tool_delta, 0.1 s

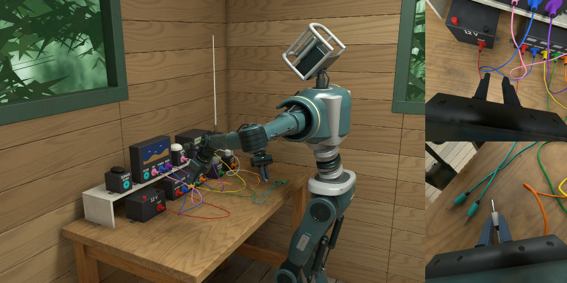R 258 723 1911, 17 86 -47, -94 0 -34, 13. L -105 581 1535, -42 86 27, 54 -1 84, 27. Base. Camera 1559, -1 26 97, 100 3 0

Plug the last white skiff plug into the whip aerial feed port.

R503500496500500500487 L500500500 B500500500
